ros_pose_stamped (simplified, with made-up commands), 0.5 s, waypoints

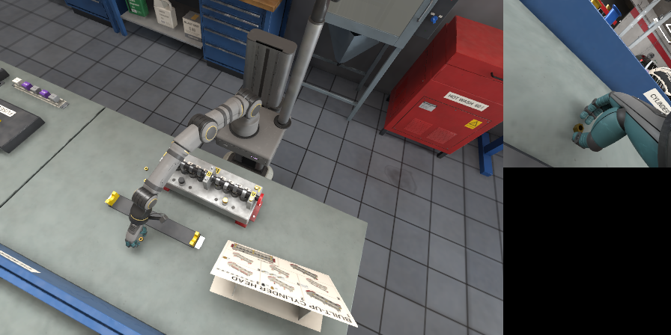R 711 -135 21, 0 0 -100, 98 -18 0, 24, tips 13 21 104, 20 58 105, 5 58 105. Base. Camera 756 246 990, -47 -11 -87, -41 91 10
pose: {position: {x: 0.7106, y: -0.1347, z: 0.0213}, orientation: {x: 0.767, y: 0.641, z: 0.000, w: 0.002}}
gripper: {position: 0.0238}
thumb: {thumb_x: 0.0129, thumb_y: 0.0213, thumb_z: 0.1042}
index: {index_x: 0.0196, index_y: 0.0578, index_z: 0.1050}
middle: {middle_x: 0.0053, middle_y: 0.0576, middle_z: 0.1050}
base: {forward: 0.0000, left: 0.0000, turn_left: 0.000}

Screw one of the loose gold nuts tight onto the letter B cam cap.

pose: {position: {x: 0.7104, y: -0.1348, z: 0.0139}, orientation: {x: 0.767, y: 0.642, z: 0.000, w: 0.002}}
gripper: {position: 0.0148}
thumb: {thumb_x: 0.0129, thumb_y: 0.0263, thumb_z: 0.1042}
index: {index_x: 0.0196, index_y: 0.0538, index_z: 0.1050}
middle: {middle_x: 0.0053, middle_y: 0.0526, middle_z: 0.1050}
base: {forward: 0.0000, left: -0.0002, turn_left: 0.000}
